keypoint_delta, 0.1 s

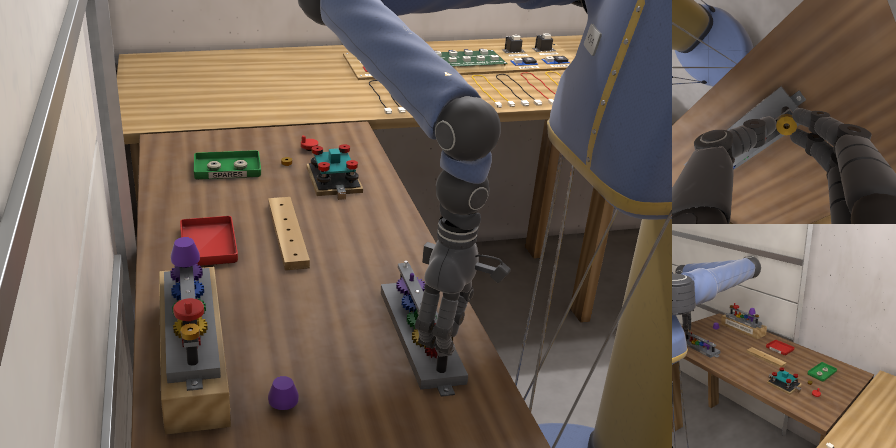R 193 822 1080, -1 100 1, -51 0 -86, 19, tips 0 -22 176, 15 20 178, -15 20 178. Base. Camera 915, 1 50 87, 100 -2 0

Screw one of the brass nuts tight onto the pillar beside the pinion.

R500499501491500509508500490t500497499i500502499m500502499 B500500500
